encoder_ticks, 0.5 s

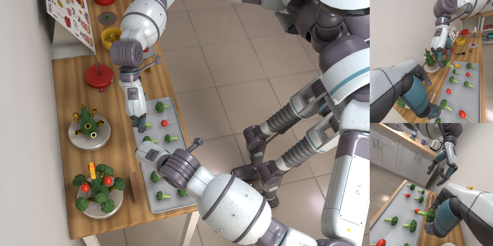R joints 97 41 -76 102 95 -60 -24, 676 -13 173, -6 3 -100, 17 98 2, 23, tips 21 29 153, 22 88 155, 9 56 79. L joints 85 58 -60 112 87 -61 6, 659 165 200, -17 -17 -97, -71 71 0, 43, tips 22 -13 153, 22 -98 155, 8 -55 93. Torso joints 469. Base. Camera 787 673 1279, -20 -49 -85, -96 26 8
3147,2511,1179,3207,3132,1362,1776,23,21,29,153,22,88,155,9,56,79,3010,2712,1361,3321,3041,1352,2121,43,22,-13,153,22,-98,155,8,-55,93,469,0,0,2048

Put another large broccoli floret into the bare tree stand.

3195,2544,1223,3096,3157,1339,1710,8,22,36,152,23,80,153,9,56,79,3003,2479,1314,3083,3186,1257,1807,40,21,-14,153,21,-97,155,9,-55,93,469,0,0,2048
